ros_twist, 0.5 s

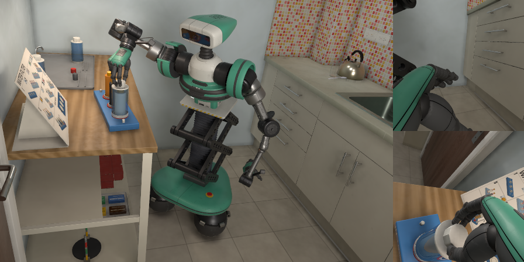R 552 -166 1034, 1 -1 -100, 99 14 1, 35, tips 13 21 124, 24 69 125, 7 73 126, -10 43 56, -22 42 51. L -112 350 433, -77 32 -55, 60 63 -48, 96, tips 15 12 123, 21 -106 124, 4 -106 125, -13 -107 122, -28 -104 102. Base. Camera 1581 697 1532, -80 -38 -47, -48 87 12

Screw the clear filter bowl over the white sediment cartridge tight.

right_twist: {linear: {x: 0.002, y: 0.001, z: -0.001}, angular: {x: 0.02, y: -0.01, z: -0.45}}
right_gripper: {position: 0.020}
right_thumb: {thumb_x: 0.006, thumb_y: 0.001, thumb_z: -0.002}
right_index: {index_x: 0.000, index_y: 0.000, index_z: 0.000}
right_middle: {middle_x: -0.001, middle_y: -0.003, middle_z: -0.002}
right_ring: {ring_x: 0.000, ring_y: 0.000, ring_z: 0.000}
right_little: {little_x: 0.000, little_y: 0.000, little_z: 0.000}
left_twist: {linear: {x: 0.000, y: 0.000, z: 0.000}, angular: {x: 0.00, y: 0.00, z: 0.00}}
left_gripper: {position: 0.096}
left_thumb: {thumb_x: 0.000, thumb_y: 0.000, thumb_z: 0.000}
left_index: {index_x: 0.000, index_y: 0.000, index_z: 0.000}
left_middle: {middle_x: 0.000, middle_y: 0.000, middle_z: 0.000}
left_ring: {ring_x: 0.000, ring_y: 0.000, ring_z: 0.000}
left_little: {little_x: 0.000, little_y: 0.000, little_z: 0.000}
cmd_vel: {linear: {x: 0.000, y: 0.000}, angular: {z: 0.000}}
